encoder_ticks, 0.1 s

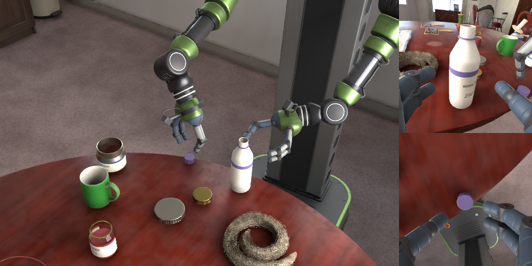R joints 2 2 72 42 -68 91, 469 -170 69, 0 0 -100, -31 -95 0, 45, tips 0 -32 145, 12 30 147, -12 30 147. L joints -22 -13 58 127 -48 -47, 422 25 108, 93 -30 -21, -30 -95 0, 78, tips 0 48 145, 12 -47 147, -12 -47 147. Torso joints 816. Camera 1340 385 950, -66 -40 -63, -51 86 0
2075,2066,2872,2524,1276,3085,45,0,-32,145,12,30,147,-12,30,147,1799,1899,2709,3496,1507,1511,78,0,48,145,12,-47,147,-12,-47,147,816

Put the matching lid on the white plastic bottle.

2075,2075,2841,2530,1292,3069,44,0,-31,145,12,29,147,-12,29,147,1804,1916,2690,3491,1503,1512,79,0,48,145,12,-47,147,-12,-47,147,816
